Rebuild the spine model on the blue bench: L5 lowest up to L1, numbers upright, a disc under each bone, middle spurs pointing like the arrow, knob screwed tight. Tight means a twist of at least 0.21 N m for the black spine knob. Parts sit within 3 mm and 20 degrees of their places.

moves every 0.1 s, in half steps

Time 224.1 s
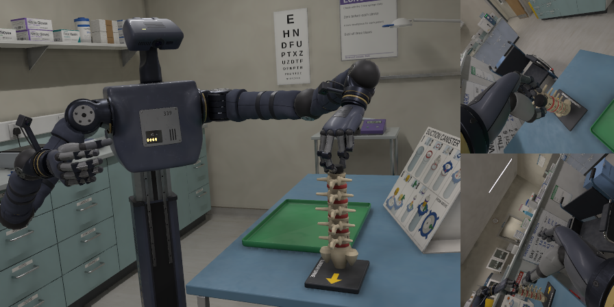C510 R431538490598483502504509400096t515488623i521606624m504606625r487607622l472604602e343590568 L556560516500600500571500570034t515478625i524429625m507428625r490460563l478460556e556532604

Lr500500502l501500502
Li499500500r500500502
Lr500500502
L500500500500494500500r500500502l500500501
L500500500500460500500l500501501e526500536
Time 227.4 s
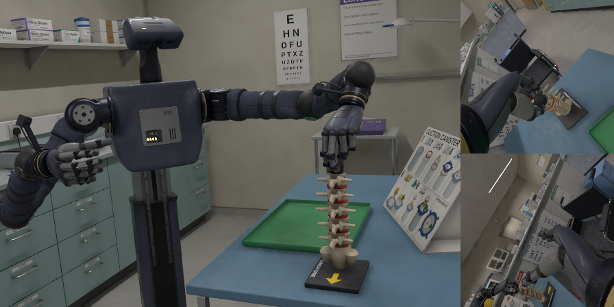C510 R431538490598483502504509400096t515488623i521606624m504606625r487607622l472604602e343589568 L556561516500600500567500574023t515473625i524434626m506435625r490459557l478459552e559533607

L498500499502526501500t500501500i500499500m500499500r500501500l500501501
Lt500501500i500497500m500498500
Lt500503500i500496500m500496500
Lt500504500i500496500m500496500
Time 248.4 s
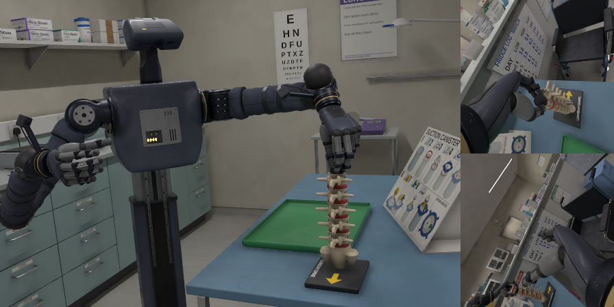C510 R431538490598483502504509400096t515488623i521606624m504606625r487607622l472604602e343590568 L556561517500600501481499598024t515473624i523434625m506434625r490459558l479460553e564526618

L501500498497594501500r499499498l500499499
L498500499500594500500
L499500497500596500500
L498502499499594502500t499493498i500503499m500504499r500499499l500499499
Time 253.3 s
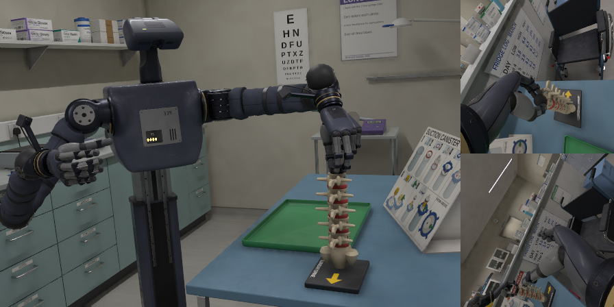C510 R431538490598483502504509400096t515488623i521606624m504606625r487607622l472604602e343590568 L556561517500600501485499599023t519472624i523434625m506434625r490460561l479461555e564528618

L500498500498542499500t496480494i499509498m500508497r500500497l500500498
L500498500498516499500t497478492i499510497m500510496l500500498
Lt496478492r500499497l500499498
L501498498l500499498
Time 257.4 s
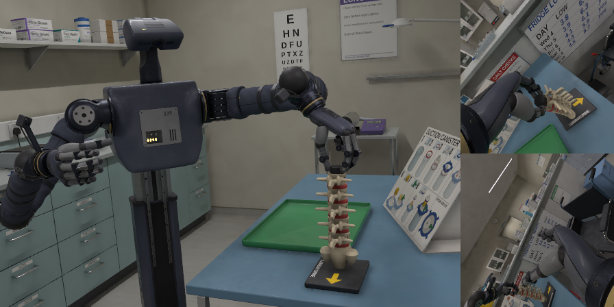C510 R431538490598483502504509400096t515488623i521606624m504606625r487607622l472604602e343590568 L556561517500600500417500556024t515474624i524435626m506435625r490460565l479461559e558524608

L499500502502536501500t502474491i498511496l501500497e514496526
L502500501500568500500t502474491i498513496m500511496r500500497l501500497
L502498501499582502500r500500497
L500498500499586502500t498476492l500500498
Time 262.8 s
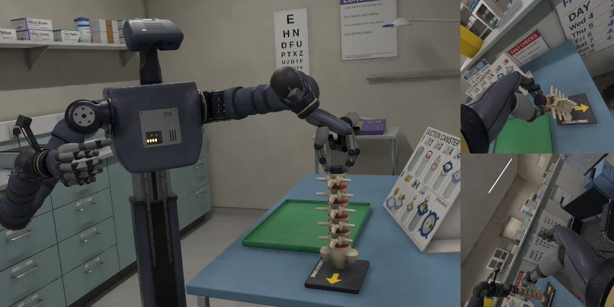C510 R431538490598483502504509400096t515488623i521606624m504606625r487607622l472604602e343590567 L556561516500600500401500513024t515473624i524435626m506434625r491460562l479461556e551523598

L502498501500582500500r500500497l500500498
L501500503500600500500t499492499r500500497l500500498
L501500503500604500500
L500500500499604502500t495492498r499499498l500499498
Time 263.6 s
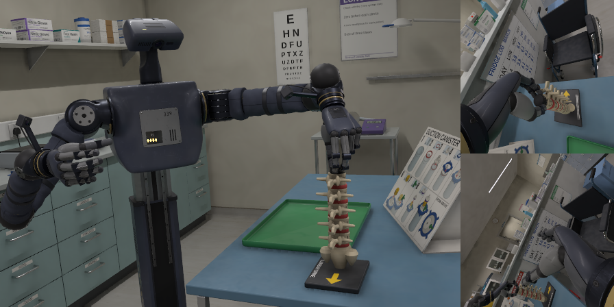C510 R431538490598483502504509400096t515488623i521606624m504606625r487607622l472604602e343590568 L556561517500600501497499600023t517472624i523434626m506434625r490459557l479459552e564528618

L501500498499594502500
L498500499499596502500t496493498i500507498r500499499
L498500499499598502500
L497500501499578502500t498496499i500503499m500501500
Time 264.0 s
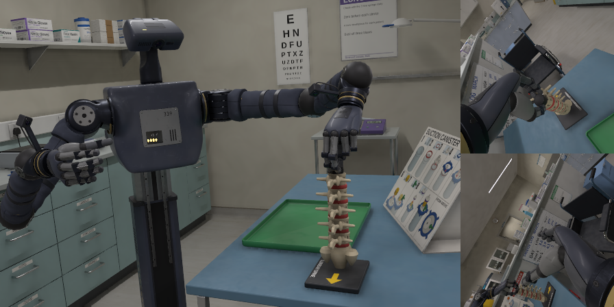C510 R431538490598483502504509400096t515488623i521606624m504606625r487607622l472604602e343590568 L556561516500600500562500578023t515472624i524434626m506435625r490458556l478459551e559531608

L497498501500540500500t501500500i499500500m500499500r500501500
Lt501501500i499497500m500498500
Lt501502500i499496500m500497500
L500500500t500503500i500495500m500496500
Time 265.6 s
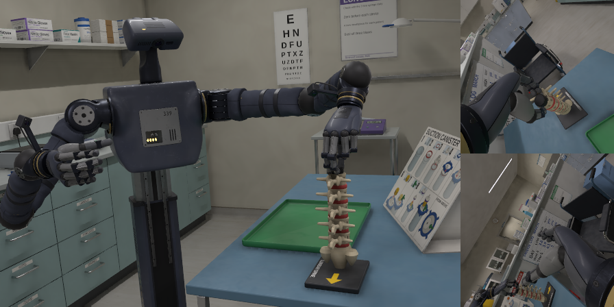C510 R431538490598483502504509400096t515488623i521606624m504606625r487607622l472604602e343590568 L556561516500600501546499589035t515478624i523428626m507428625r490460566l479460559e562530612

L497498501497406501500e522480547
L496498498500406500500
L496500498500406500500e500492500
L498500499500404500500
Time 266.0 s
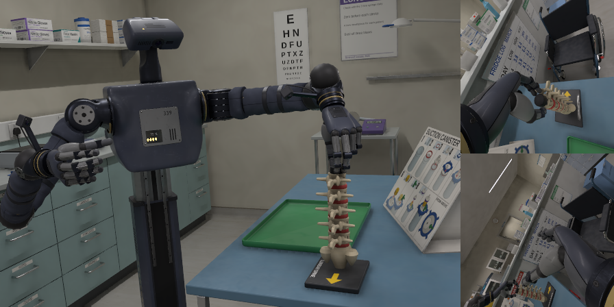C510 R430538490598483502504509400096t515488623i521606624m504606625r487607622l472604602e343590568 L556561517500600500478500598035t515478624i523429626m507428625r490460566l479460559e564527618

L500502500500396500500
L501500498500410500500
L499498497500450500500
hold
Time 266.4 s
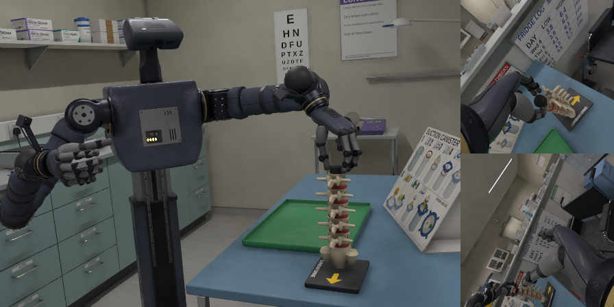C510 R431538490598483502504509400096t515488623i521606624m504606625r487607622l472604602e343590568 L556561516500600500429500571035t515478624i523429626m507428625r490460566l479460559e561526611

hold
hold
L499500502500500500500
Lt500497500i501504500m500503500
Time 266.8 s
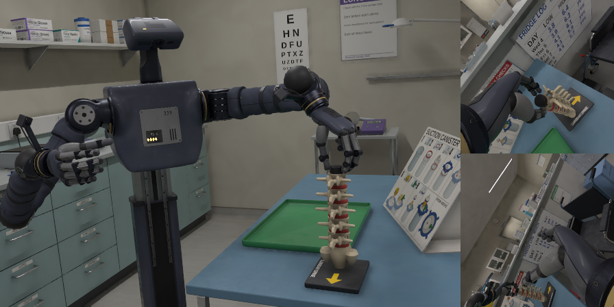C510 R431538490598483502504509400096t515488623i521606624m504606625r487607622l472604602e343590568 L556561517500600500427500569035t515478624i523429626m507428625r490460566l479460559e561526611

Lt500490500i501505500m500511500
Li500506500
Lt500496500i500506500m500505500
Li500501500
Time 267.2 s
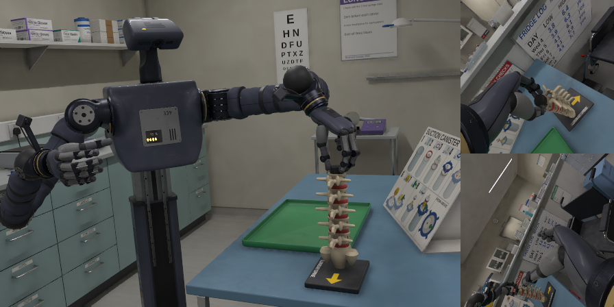C510 R431538490598483502504509400096t515488623i521606624m504606625r487607622l472604602e343590568 L556561517500600500427500569025t515474625i524434626m507434626r490460566l479460559e561526611

Lt501489497i499505498m499507497r500500499l500500499
L499502502500504500500t502479493i498509497m499511495r500500497l500500497
L499500502500526500500t503472490i498512496m499514494
L500500500500554500500t502476492i499511497m499513495r500500497l501499497
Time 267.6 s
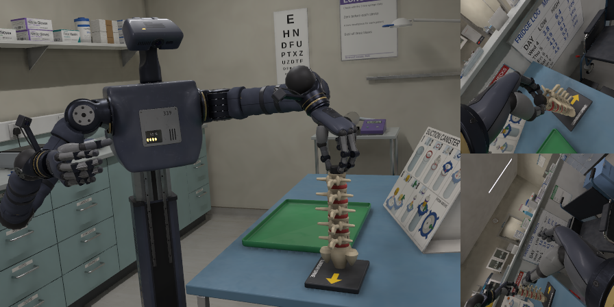C510 R430538490598483502504509400096t515488623i521606624m504606625r487607622l472604602e343590568 L556561517500600500433500574022t516472624i524435625m506435626r490460564l478460557e561526612

L502500501500568500500t500482495i499508498m500510496r500500497l501499498
L500500500500570500500t499481494i499509497m500510496l501499498
L498498499500570500500t496479493i498511497r500500497l500500498
L496498498500568500500t495476492i498513496m500510496l500500498
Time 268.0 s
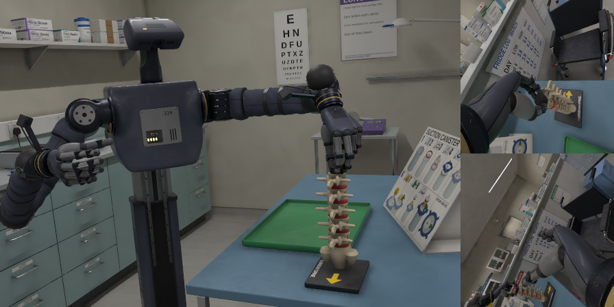C510 R431538490598483502504509400096t515488623i521606624m504606625r487607622l472604602e343590568 L557561517500600501483499599021t520471624i524434625m505437625r491460560l479459554e564529618

L496498498499546502500t494475491r500500497l500500498e501502503
Ll500499498
L496496500498506499500t493475491r499499498
hold
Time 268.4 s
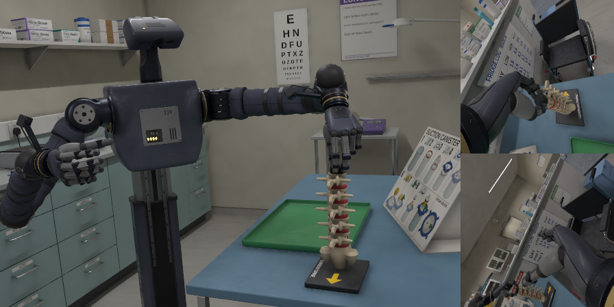C510 R431538490598483502504509400096t515488623i521606624m504606625r487607622l472604602e343589568 L557561517500600500497500600021t520471624i524434625m505437625r490459557l479459552e565530619

hold
Lt496480494i499510497m501508497r500499499l500500499
Lt497492498i500504499m500503499
Lt500501500i500499500m500499500r500501500l500500501
Lt500502500i500498500m500498500r500501501l500500501
Lt500503500i500497500m500497500
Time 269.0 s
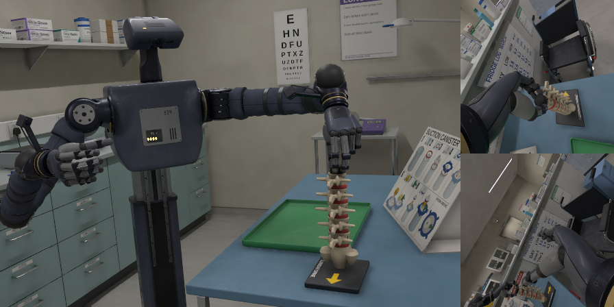C510 R431538490598483502504509400096t515488623i521606624m504606625r487607622l472604602e343589568 L556561517500600499498500600025t520474625i524433625m505435625r490460557l478458552e565530619

Lt500503500i500496500m500496500
Lt497505500i500496500m501494500r500500502l501502502
Lt496503500r500500506l500501503
Ll501502505
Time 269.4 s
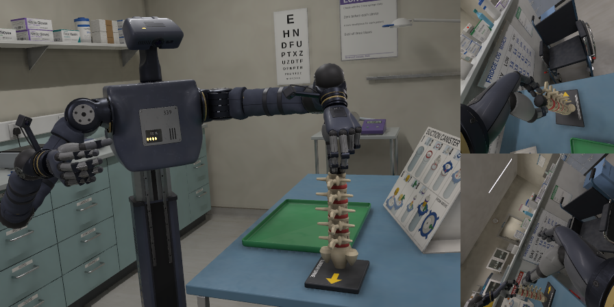C510 R431538490598483502504509400096t515488623i521606624m504606625r487607622l472604602e343589568 L556561516500600500498500600034t518478625i524429625m505429625r490460560l478460554e565529618

Lt498500500m501499500r500501503
Lr500500502l501501504
Lt499500500r500500502l500500502
Lr500500502
Lr500500502l500500501
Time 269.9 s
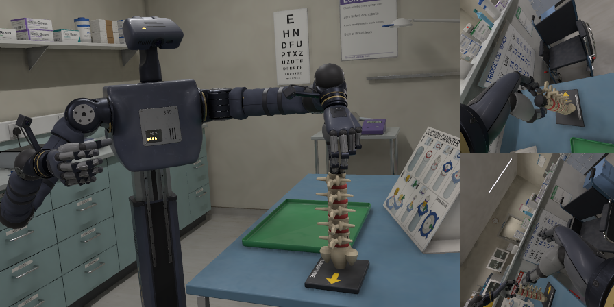C510 R431538490598483502504509400096t515488623i521606624m504606625r487607622l472604602e343589568 L556561517500600500498500600035t516478625i524428625m506428625r490460566l479461559e565529618

hold
Lt499496500i500503500m500504500
L500502500502500501500t499494500i500510500m500510500
Lt500494500i500508500m500505500
Lt500495500m500506500
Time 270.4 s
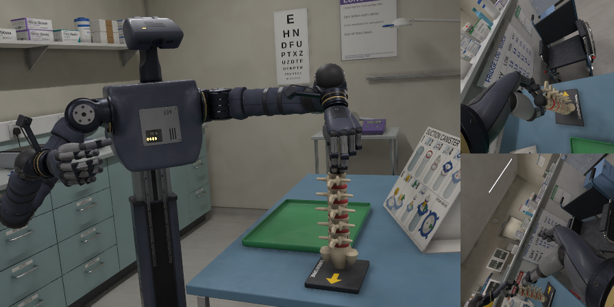C510 R431538490598483502504509400096t515488623i521606624m504606625r487607622l472604602e343589568 L556561516500600500498500600025t515474625i524435626m506434626r490460566l479461560e564529618

Lt501495499m500503499
Lt501485496i499506498m500507497r500499498l500500498
L500500500500502500500t502476492i498511496m499511495r500500497l501500497
L500500500500524500500t503474491i498513496m499513495
L500500500500550500500t502474491i498513496m499514495r500500497l501499497
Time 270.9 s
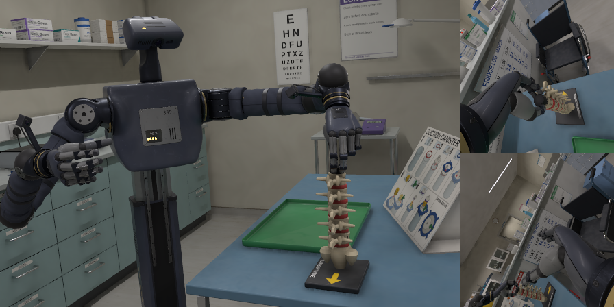C510 R431538490598483502504509400096t515488623i521606624m504606625r487607622l472604602e343589568 L556561517500600501510499599022t516472624i524435625m506435625r490460563l479461557e564530618

L500500500500564500500i498514496r500500497
L500500500500568500500m500512495l500500498
L497500501500568500500t497475491r500500497l500500498
L495500502500566500500
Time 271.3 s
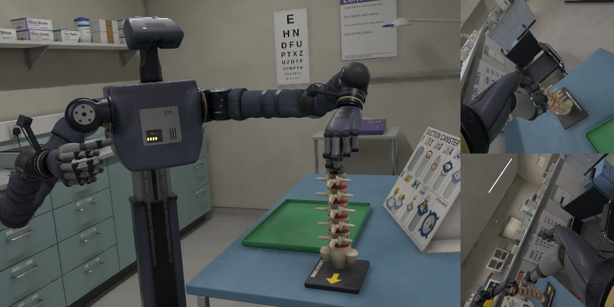C510 R431538490598483502504509400096t515488623i521606624m504606625r487607622l472604602e343589568 L557561516500600500550500586020t522471624i524435626m505438625r490460560l479461554e561532611

L495498502502544501500t491476491i498515495r500499497l500499498
L495498502502520501500
Lt490475491m501509496r500499498l500499498
hold
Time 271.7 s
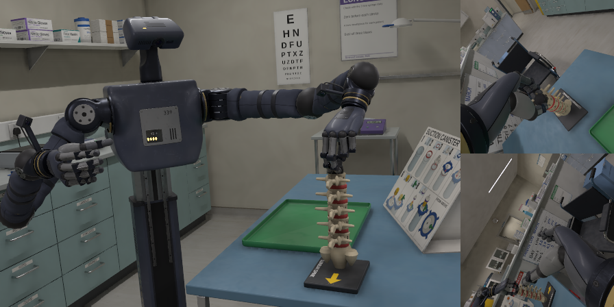C510 R431538490598483502504509400096t515488623i521606624m504606625r487607622l472604602e343589568 L556561516499600500566500575020t522472624i523435625m505438625r490459557l478459552e558532606

L499498502500500500500t489475490r499499499l500499499
hold
Lt488475490r499499499
L497498501
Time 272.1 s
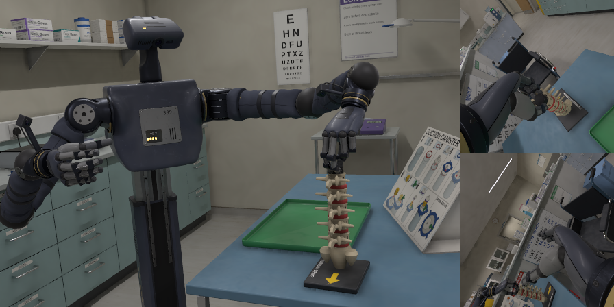C510 R431538490598483502504509400096t515488623i521606624m504606625r487607622l472604602e343589568 L556561516499600500566501575020t520472624i523435625m505438625r490458556l478458551e558532606

Lt491476492i499514496m501508497r500499499
Lt495488497i500506499m501504499
Lt501500500i499500500m499500500r500501500
Lt501501500i499498500m500499500
Lt501502500i499497500m500497500
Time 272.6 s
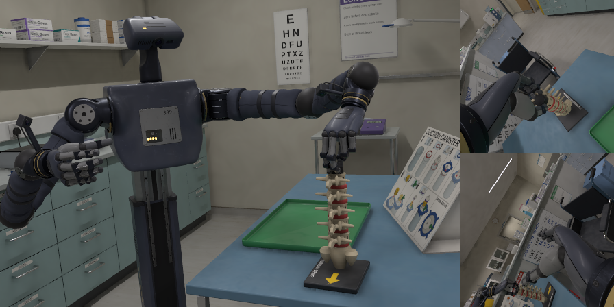C510 R431538490598483502504509400096t515488623i521606624m504606625r487607622l472604602e343589568 L556561516499600500566500575024t520474625i523434626m505437625r490459556l478458551e558532606

Lt500503500i500496500m500496500
Lt498505500i500495500m500492500r500500502l500501502
Lt496504500m501493500r500501506l501502503
Lt496502500r500500505l501502505
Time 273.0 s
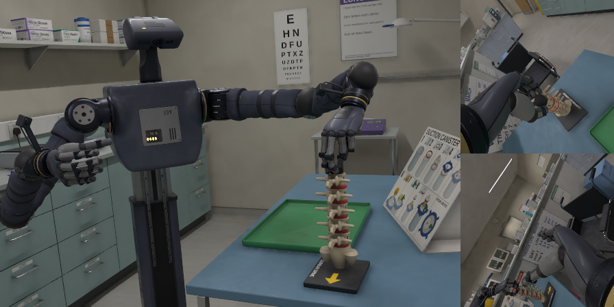C510 R431538490598483502504509400096t515488623i521606624m504606625r487607622l472604602e343589568 L556561516499600500566500575034t519478625i523428626m505430625r490459559l478460553e558532606

Lt497500500r500500503
Lr500500502
Lt499499500r500500502l500500502
Lr500500502
Lr500500502l500500502
Lr500500502
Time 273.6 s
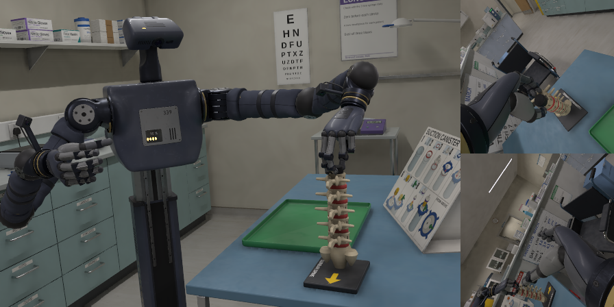C510 R431538490598483502504509400096t515488623i521606624m504606625r487607622l472604602e343589568 L556561516499600500566500575035t516478625i523428626m506428625r490459565l478461558e558532606

Lt499500500l500500502
L499498502t499506500i501495500m500495500r500500501
L498496504501500498500
L498486504l501500500
L499474502501500498500
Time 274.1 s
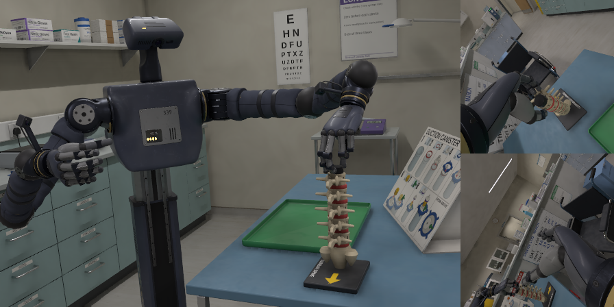C510 R431538490598483502504509400096t515488623i521606624m504606625r487607622l472604602e343589568 L556560517500600501566499575045t515483625i524423626m506423625r490459566l478461560e558531606

L493462506502496501500
L483454514504488506500
L468454532509474513500
L454460549514460522500
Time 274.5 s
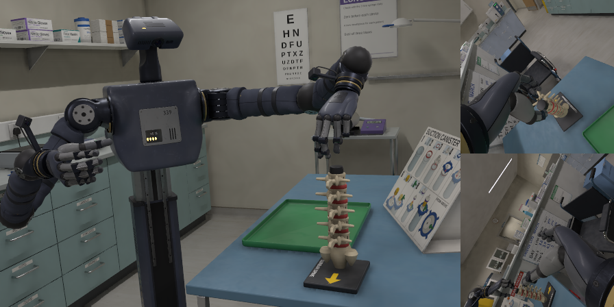C510 R431538490598483502504509400096t515488623i521606624m504606625r487607622l472604602e343589568 L552551520495600504559499581046t515484625i524423626m506423625r490459566l479461560e560528609

L446466561514454528500e537498569
L444466565513452530500
L450472557512456527500
L461480542507468523500
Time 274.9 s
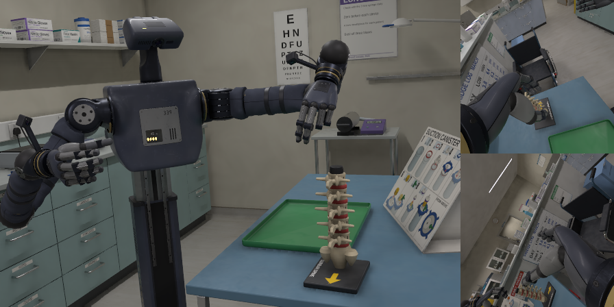C510 R431538490598483502504509400096t515488623i521606624m504606625r487607622l472604602e343589568 L540544533474596508528500596046t515484625i524423626m506423625r490459566l479461560e567528625

L477490522504482515500
L492496507
hold
L500500500500500500500
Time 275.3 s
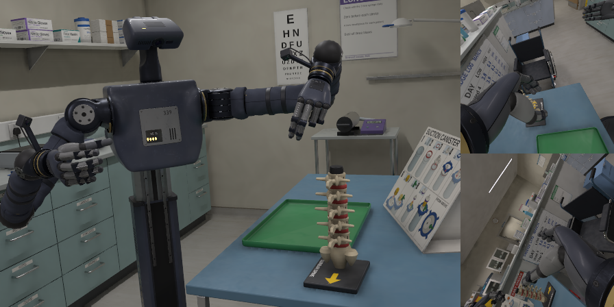C510 R431538490598483502504509400096t515488623i521606624m504606625r487607622l472604602e343589568 L537543536467594508521499598046t515484625i524423626m506423625r490459566l479461560e568529628

hold
hold
hold
hold
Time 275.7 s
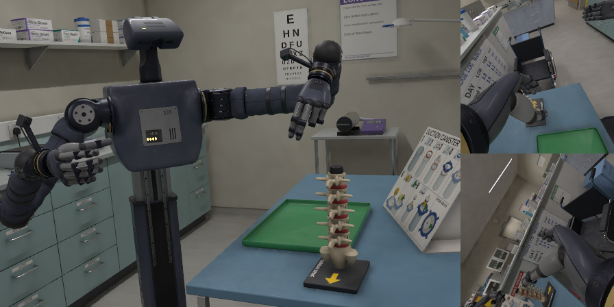C510 R431538490598483502504509400096t515488623i521606624m504606625r487607622l472604602e343589568 L537543536467594507520500598046t515484625i524423626m506423625r490459566l479461560e568529629

hold
hold
L500498500
hold
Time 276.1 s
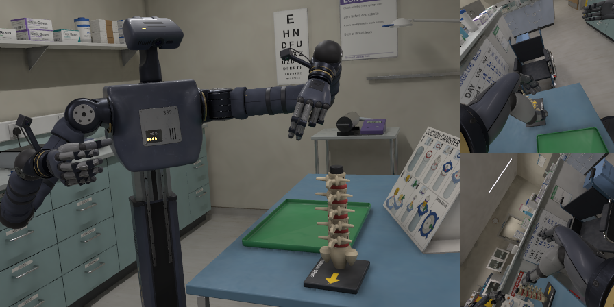C510 R431538490598483502504509400096t515488623i521606624m504606625r487607622l472604602e343589568 L537543536467594507520499598046t515484625i524423626m506423625r490459566l479461560e568529628

hold
hold
hold
hold
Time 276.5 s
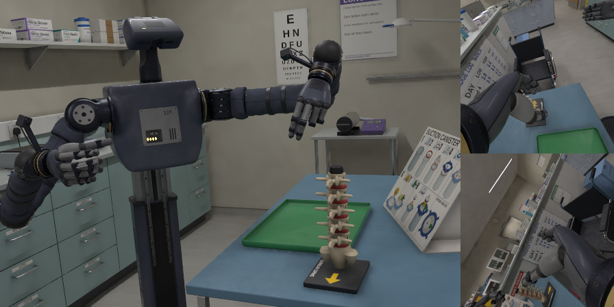C510 R431538490598483502504509400096t515488623i521606624m504606625r487607622l472604602e343589568 L537542536467594507520499598046t515484625i524423626m506423625r490459566l479461560e568529628

done
